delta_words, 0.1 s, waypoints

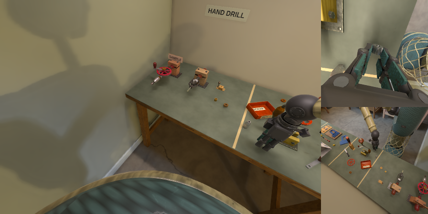R 466 557 297, 0 100 -1, -64 -1 -77, 22. Base. Camera 1388, 0 73 68, 100 0 0

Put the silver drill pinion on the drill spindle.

R left 66 up 8 away 53 ccw 18 tipleft 1 close 20 B500500501
